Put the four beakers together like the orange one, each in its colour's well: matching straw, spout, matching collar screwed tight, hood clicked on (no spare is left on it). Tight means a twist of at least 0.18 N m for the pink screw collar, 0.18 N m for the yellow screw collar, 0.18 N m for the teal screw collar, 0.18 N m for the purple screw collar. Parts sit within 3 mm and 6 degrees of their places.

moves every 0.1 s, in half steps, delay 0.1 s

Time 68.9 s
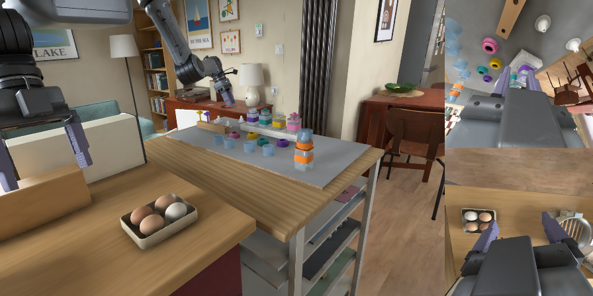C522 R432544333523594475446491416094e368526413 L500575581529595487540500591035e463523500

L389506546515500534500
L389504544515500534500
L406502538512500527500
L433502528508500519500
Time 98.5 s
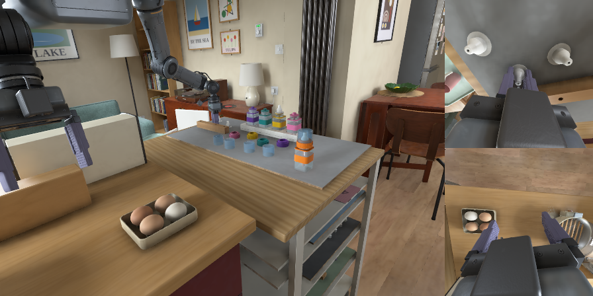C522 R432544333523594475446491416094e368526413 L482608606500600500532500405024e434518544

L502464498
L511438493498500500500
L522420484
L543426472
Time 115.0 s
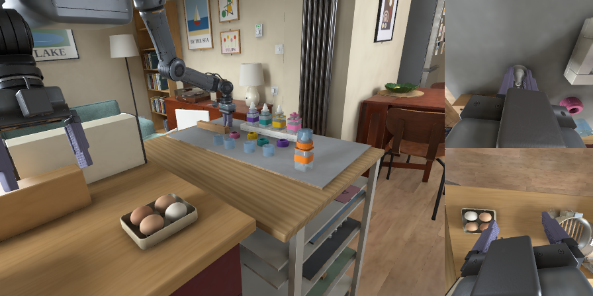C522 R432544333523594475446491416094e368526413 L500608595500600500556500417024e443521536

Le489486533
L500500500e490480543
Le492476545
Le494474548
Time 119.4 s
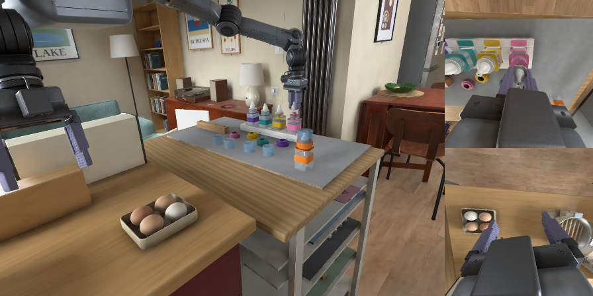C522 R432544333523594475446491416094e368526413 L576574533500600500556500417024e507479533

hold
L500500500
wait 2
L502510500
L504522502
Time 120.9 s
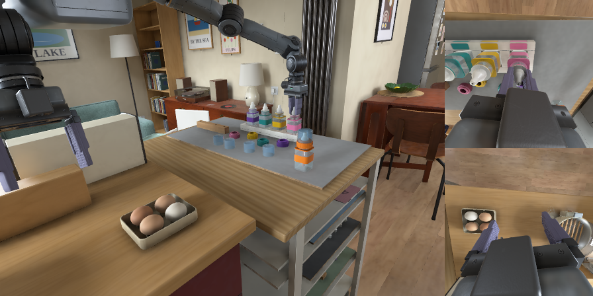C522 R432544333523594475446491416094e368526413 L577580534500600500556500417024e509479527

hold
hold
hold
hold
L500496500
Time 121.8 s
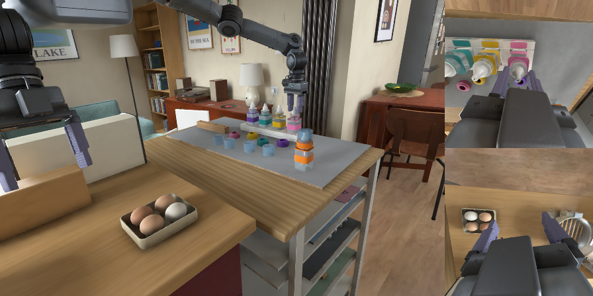C522 R432544333523594475446491416094e368526413 L577575533500600500562500422040e507481533

L476498476500464500500
L473520465498462500500
L468538459498460502500
L464548456500460502500
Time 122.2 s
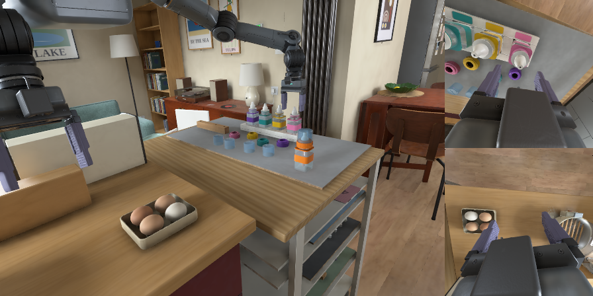C522 R432544333523594475446491416094e368526413 L571576527500600500581500442073e501487537

L464552453500462500500
L464552455500462500500
L466554457500462500500
L469554461500464500500
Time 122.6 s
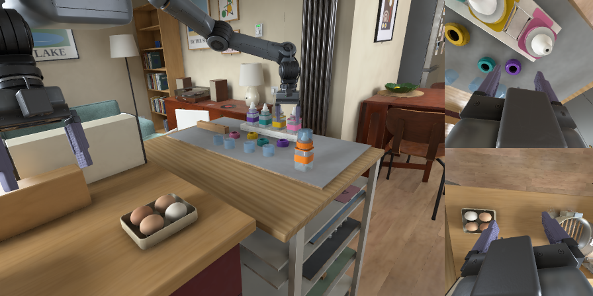C522 R432544333523594475446491416094e368526413 L563588517500600500595500469073e495496535

L480548474500470500500e476534482
L491538489500476498500e482528482
L496522498e489516489
L500506500500496500500
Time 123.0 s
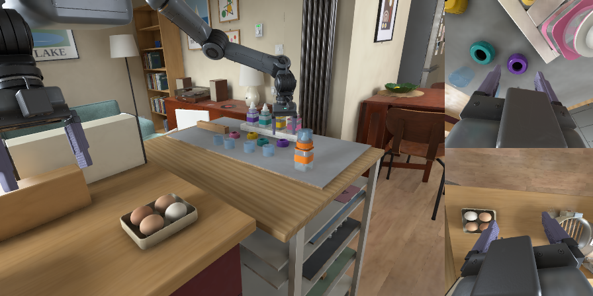C522 R432544333523594475446491416094e368526413 L559597512500600500599500489073e491501531

hold
L500500500
hold
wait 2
L498516502
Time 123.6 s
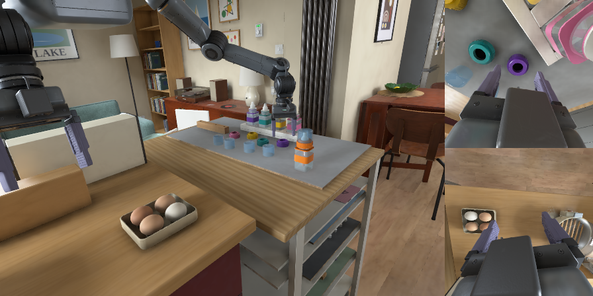C522 R432544333523594475446491416094e368526413 L559598512500600500599500490073e491501531

L496532502e493512487
L496542500e496512480
L498544500
L502532500
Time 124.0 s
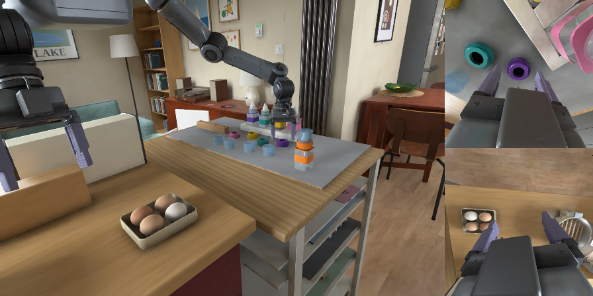C522 R432544333523594475446491416094e368526413 L559605513500600500599500490073e491503527

L502518500500500498473
L500508500
L498504500
hold
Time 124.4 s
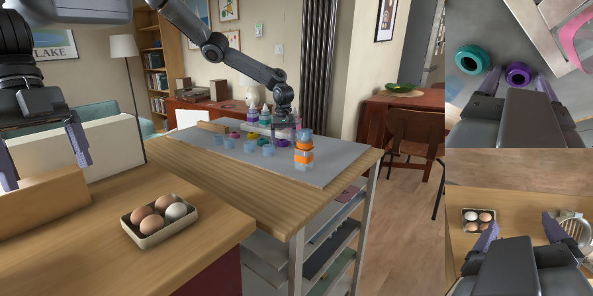C522 R432544333523594475446491416094e368526413 L559609513500600500599500490062e492503525

hold
hold
L500498500
L500482500
L500462502
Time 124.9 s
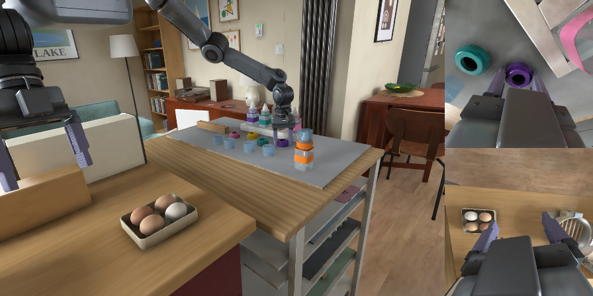C522 R432544333523594475446491416094e368526413 L559608512500600500599500490052e491504526

L500434500500496502500
L500416500500490502500e476512520
L499424508500474500500e468524503
L493444515500458502500e469528487
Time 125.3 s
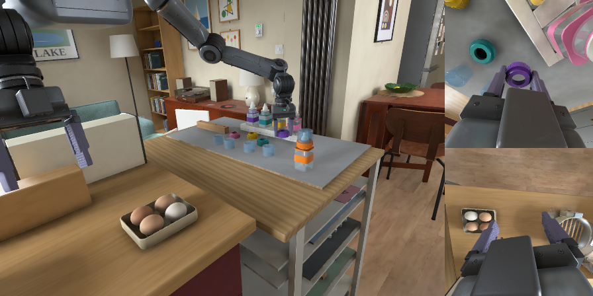C522 R432544333523594475446491416094e368526413 L559593513501600500600499496052e486506531

L495452516500452500500e469534465
L491456527500444500500e459546444
L480462546500438502500e454546433
L470468564500432502500e456538438
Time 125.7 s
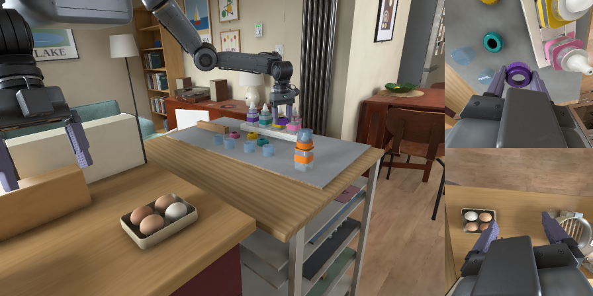C522 R432544333523594475446491416094e368526413 L557582518501600499594499535052e477515520

L467470575500424502500e456530450
L462474583502420502500e459526464
L460474587502420502500e464520479
L462472587500420502500e467514491
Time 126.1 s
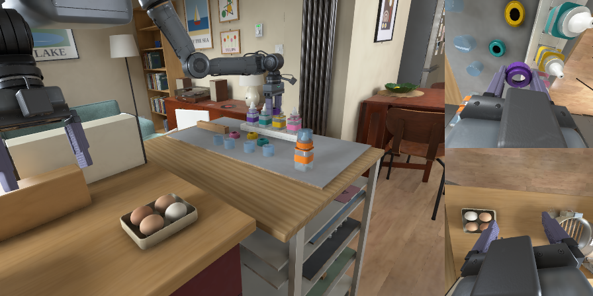C522 R432544333523594475446491416094e368526413 L550575535500600500560500580052e469521512

L466472585500420500500e472510501
L466472585502422500500e475508514
L464472585502422500500e476506522
L466470585500420500500e479502532
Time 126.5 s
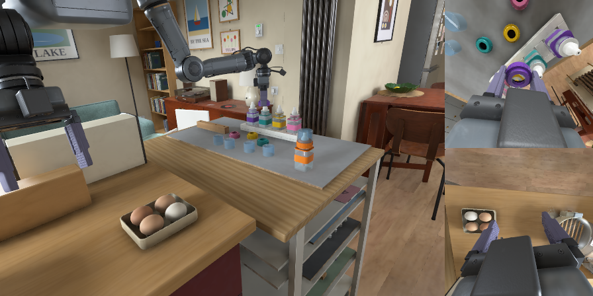C522 R432544333523594475446491416094e368526413 L542569555500600500504500600052e463522514

L466472585500420500500e484500543
L469480579500422500500e486496547
L474500566500424502500e490492547
L482516545502432502500e497492538
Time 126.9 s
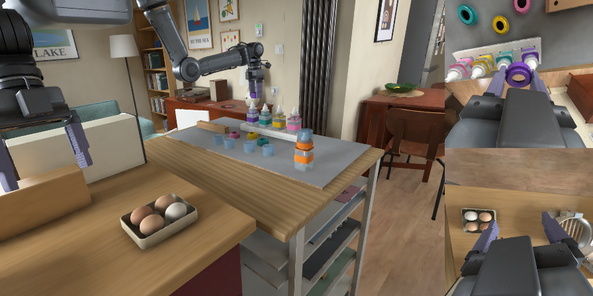C522 R432544333523594475446491416094e368526413 L535564573501600499445501584052e461521524

L490526523502450500500e500496522
L497524508500472500500
L500512500500488500500
L500502500
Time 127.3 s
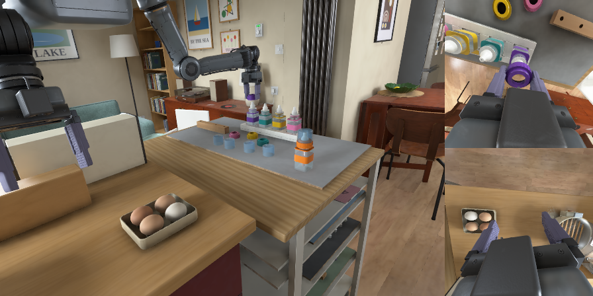C522 R432544333523594475446491416094e368526413 L533569577500600499422500562052e461521526

hold
hold
hold
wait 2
L502524500511500489500
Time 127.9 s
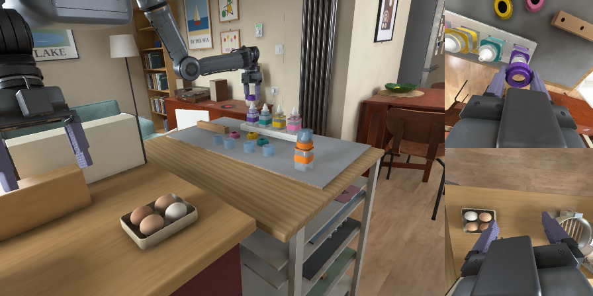C522 R432544333523594475446491416094e368526413 L533569577500600500421500562052e461521526

L502548500522500480500e481518446
L495548493520500482500e485514440
L495530493515500487500e491510449
L498518498e499504468
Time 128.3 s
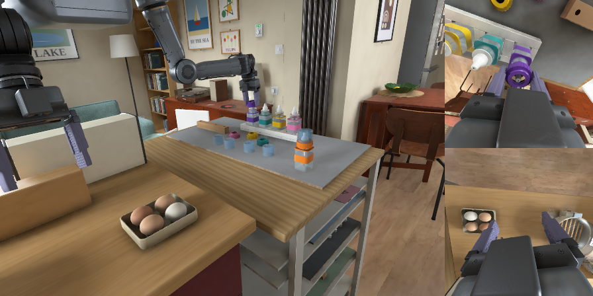C522 R432544333523594475446491416094e368526413 L533578577513598513422502562052e458524515

L498514498502500498500e505500484
L502510500e509500491
L502508500e511498493
L502506504e514496497
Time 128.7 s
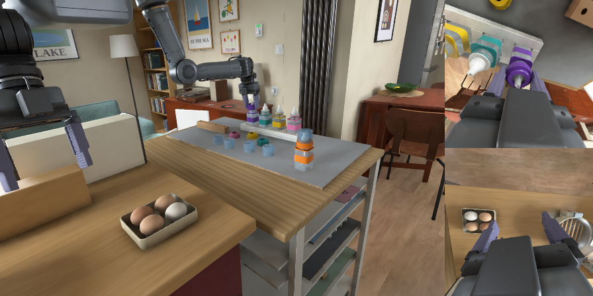C522 R432544333523594475446491416094e368526413 L533580576514598514422502562052e460524512

L505504507498500502500e518494504
L506504505491500507500e524490524
L504504502487500515500
L502504500482500518500
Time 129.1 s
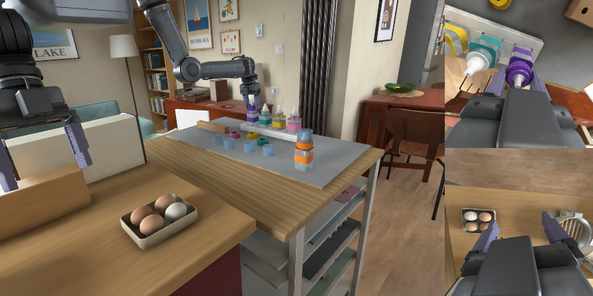C522 R432544333523594475446491416094e368526413 L534581577508599508421501562052e464522517

L498504500482500516500
L498506500489500509500
L498508498
hold
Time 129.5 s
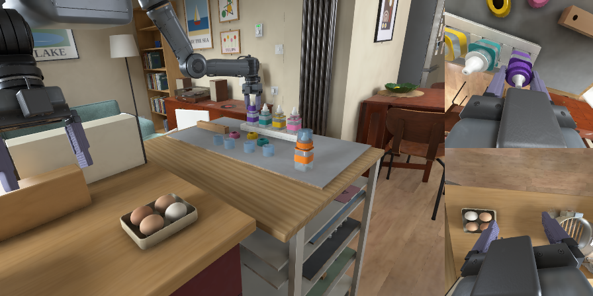C522 R432544333523594475446491416094e368526413 L533582577500600500421500562052e468519522

hold
L498504498500532500500
L498504498500568500500
L498504498500592500500
L498504498500604502500
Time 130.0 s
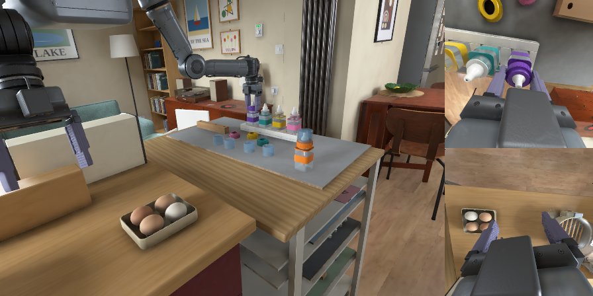C522 R432544333523594475446491416094e368526413 L533582577500600500446500584052e465520522

L498504498500608502500
L498504500500610500500
L498506500500612500500
L498504500500612500500
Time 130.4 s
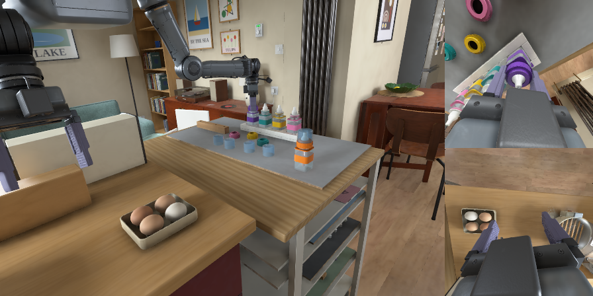C522 R432544333523594475446491416094e368526413 L534582577500600500525500597052e462521522

L498504500500612500500
L498504500502612500500
L498504500502610500500
L498504500500610500500
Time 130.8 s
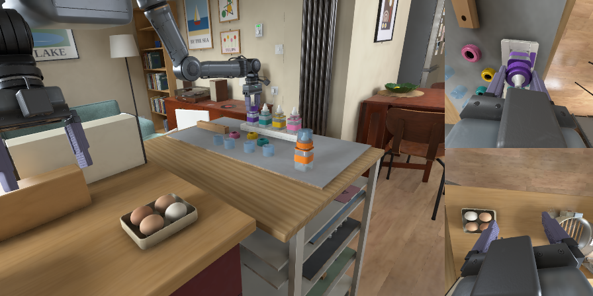C522 R432544333523594475446491416094e368526413 L533582577500600500589501545052e461521523

L498504500500612500500
L500504500500612500500
L500504502500610498500
L500504500500610498500e502492524
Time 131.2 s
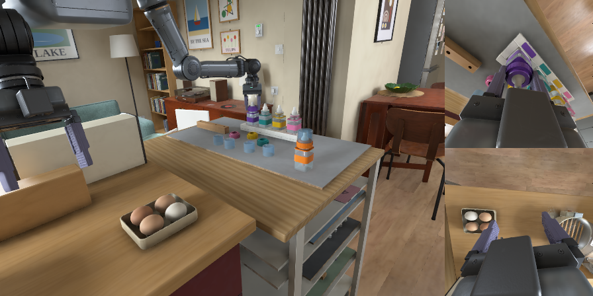C522 R432544333523594475446491416094e368526413 L533583577499600499593501464052e461521526

L500504500502612498500
L500504500500612498500
L500504500500610500500
L500504500500610500500
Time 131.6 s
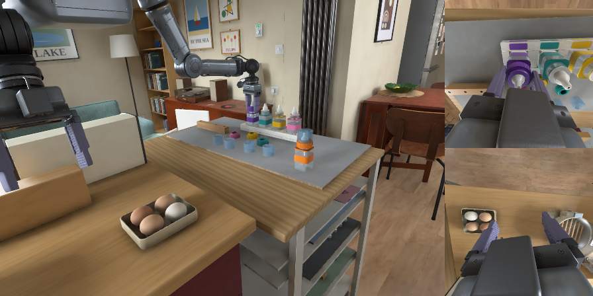C522 R432544333523594475446491416094e368526413 L533583577500600500535500406052e463518532

L500504500500612498500
L500504500500612498500
L500504500500610498500e498484540
L500504500500610498500e496490524
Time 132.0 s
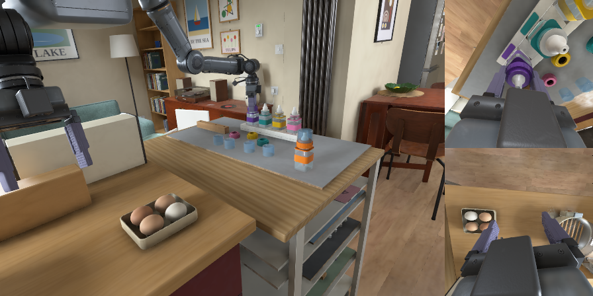C522 R432544333523594475446491416094e368526413 L533583577499600500454499411052e464514540

L500504498500612498500e495498510
L500504498500612498500e496500504
L500504500500612498500e496500502
L500504500500610498500e496500502
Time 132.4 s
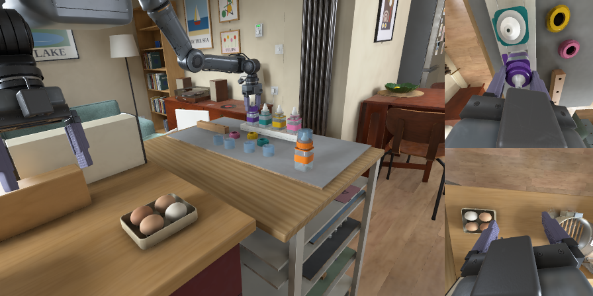C522 R432544333523594475446491416094e368526413 L533583577500600500403500476052e464514542

L502504498500610498500e498500504
L502504498500612498500e498500502
L500504498500612498500e496498504
L500504498500608498500e496498504
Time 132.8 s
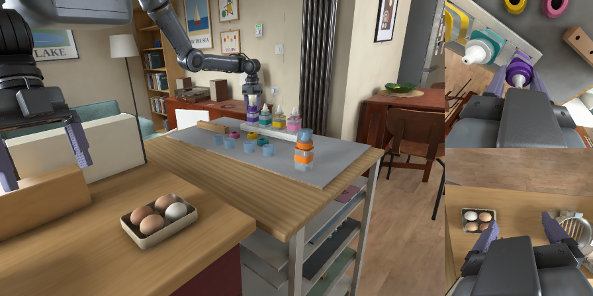C522 R432544333523594475446491416094e368526413 L533583577499600500412500547052e464513542

L500504500500598500500e498500502
L500502498500580500512e498502500
L500502498500546498500e498504496
hold
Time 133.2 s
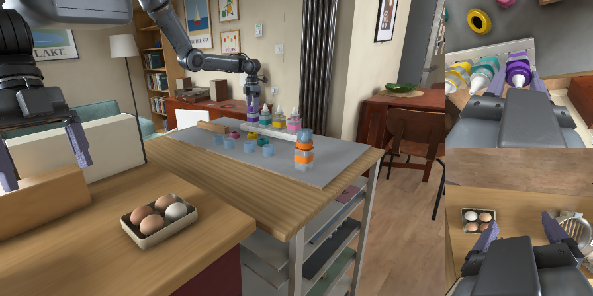C522 R432544333523594475446491416094e368526413 L533583577500600500469500595052e464513542

hold
hold
L500500500
hold
hold
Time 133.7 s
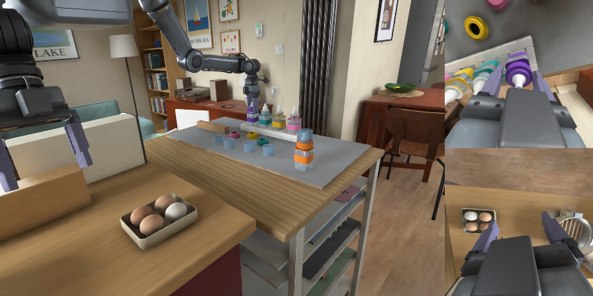C522 R432544333523594475446491416094e368526413 L533583577500600500471500596064e463514542

L500500500500452500500e501512472
L500500500500402500500
L500502496498386500500
L500500500500384500500
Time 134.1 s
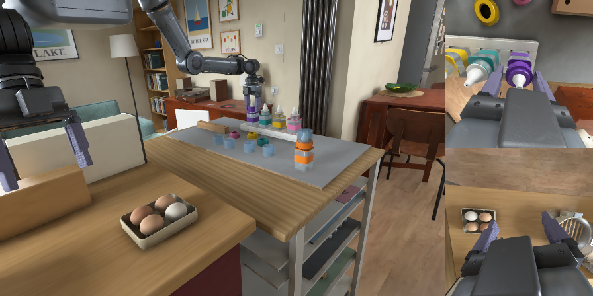C522 R432544333523594475446491416094e368526413 L533583577500600499423501564064e463517535

L500498502500384500500
L498500500500384500500
L500500500502384500500
L500500500502384502500
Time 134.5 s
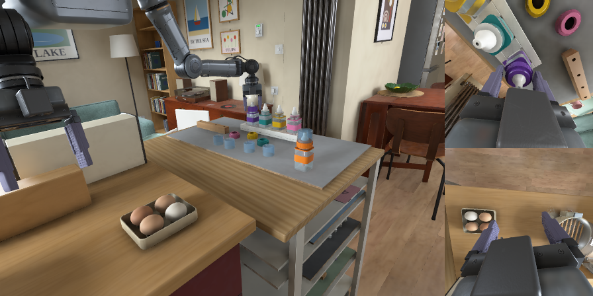C522 R432544333523594475446491416094e368526413 L533583577500600500402500479064e461520527

L500500500500386500500
L502500500500386500500
L500500500500384500500
L500500500502384500500
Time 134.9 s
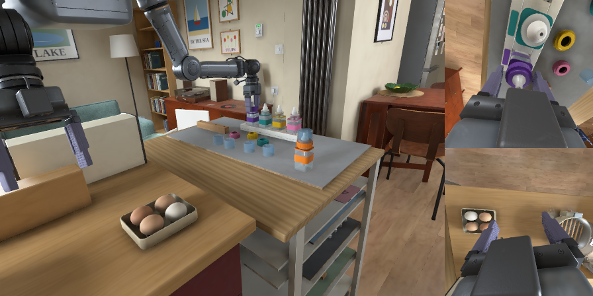C522 R432544333523594475446491416094e368526413 L533583577500600500455500411064e461521524

L500500500500384502500
L500500500500384500500
L500500500502386500500
L498502500500386502500
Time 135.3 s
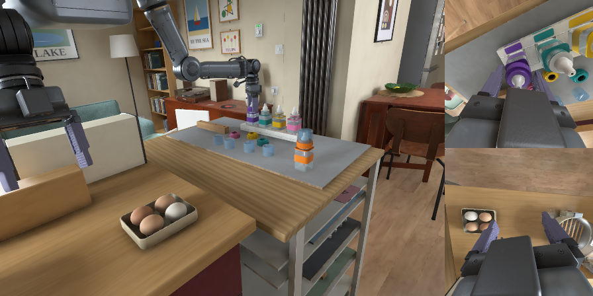C522 R432544333523594475446491416094e368526413 L533583577500600500541500409064e461522522

L500500500500384500500
L502498500500384500500
L500500500500386500500
L500500502500384500500e532488501
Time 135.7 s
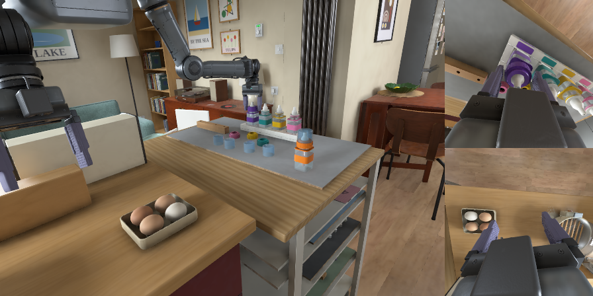C522 R432544333523594475446491416094e368526413 L533583577500600500597500475064e465520522

L500500500500384500500
L500498500500386502500
L500500500500386502500
L500500500500384500500
